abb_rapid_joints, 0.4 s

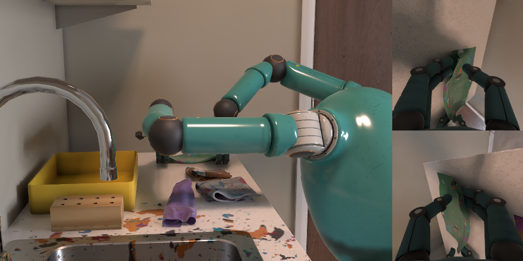R joints 140 19 -99 93 90 -101 -35, 478 16 30, 45 -51 -73, -50 54 -68, 20, tips 0 -19 146, 12 18 146, -12 18 146. L joints 93 74 -59 102 -90 49 2, 624 144 35, 46 -51 -73, 48 -54 69, 17, tips 0 18 145, 12 -16 146, -12 -16 146. Torso joints 394. Base. Camera -451 1310 412, 61 -77 -18, -78 -62 -1
T_ROB_R: MoveAbsJ [140.2,18.9,-99.2,93.1,90.4,-101.3,-34.7], vmax, fine, tool0;
T_ROB_R: g_MoveTo 20.2;
T_ROB_R: Set_thumb [0.0,-19.5,145.6];
T_ROB_R: Set_index [11.5,17.9,146.3];
T_ROB_R: Set_middle [-11.5,17.8,146.4];
T_ROB_L: MoveAbsJ [93.4,74.1,-59.5,102.3,-89.9,49.4,2.3], vmax, fine, tool0;
T_ROB_L: g_MoveTo 17.2;
T_ROB_L: Set_thumb [0.0,17.9,145.4];
T_ROB_L: Set_index [11.5,-16.3,146.4];
T_ROB_L: Set_middle [-11.5,-16.5,146.5];
Set_torso [394.1];
Set_base [0.0,0.0,0.0];

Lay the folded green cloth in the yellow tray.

T_ROB_R: MoveAbsJ [142.3,17.7,-100.5,92.5,92.7,-100.0,-34.4], vmax, fine, tool0;
T_ROB_R: g_MoveTo 32.0;
T_ROB_R: Set_thumb [0.0,-25.1,145.3];
T_ROB_R: Set_index [11.5,24.3,146.1];
T_ROB_R: Set_middle [-11.5,24.0,146.1];
T_ROB_L: MoveAbsJ [93.1,75.6,-59.0,103.5,-89.0,49.5,2.0], vmax, fine, tool0;
T_ROB_L: g_MoveTo 31.8;
T_ROB_L: Set_thumb [0.0,24.4,145.2];
T_ROB_L: Set_index [11.5,-23.4,146.1];
T_ROB_L: Set_middle [-11.5,-23.5,146.3];
